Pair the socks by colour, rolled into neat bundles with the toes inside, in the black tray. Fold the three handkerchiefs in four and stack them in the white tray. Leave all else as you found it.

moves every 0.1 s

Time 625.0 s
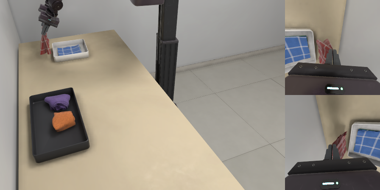C537 R332648650458585467581551530003e417567720 L343648616448585495419449471003e435559577

hold
hold
hold
hold
hold
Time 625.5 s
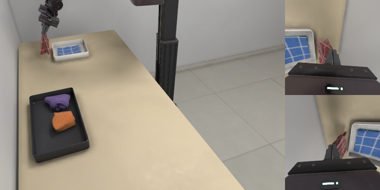C537 R332648650458585467581551530003e417567720 L343648616448585495419449471003e435559577

hold
R502505500e498501494 L502505499
R502511500e498503493 L503511499
R502511499 L503512500
R503510500 L503510500
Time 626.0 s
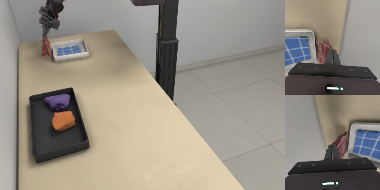C537 R332651650458585467581551530003e416568719 L344652616448585495419449471003e435561578

R506508501 L506508500
R509506502 L509506501
R512504503500500500500 L512505502
R514504504500500499500 L515504504501500499500
R515505504 L516505504
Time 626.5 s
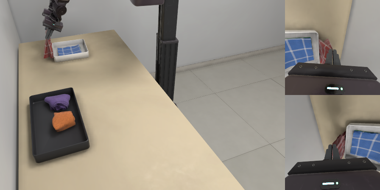C537 R336656651458585467581551530003e418570722 L347656618448585495419449471003e435563576

R516505504500500499500 L516505504500500499500
R515504504 L515505503500500499500
R514504504 L514505503
R515505504 L515505504
R515505504501500499500 L515505504500500499500e500500501
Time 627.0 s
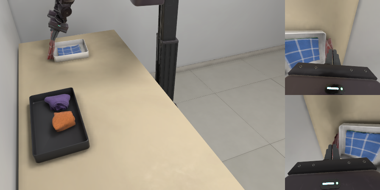C537 R344659654460585467581550530003e421571728 L356660620449586495419450470003e435564574

R515505504 L515505504
R515505504 L515505504
R515506504 L515506504
R514506504500500499500 L514505503
R514506504 L514506503501500499500
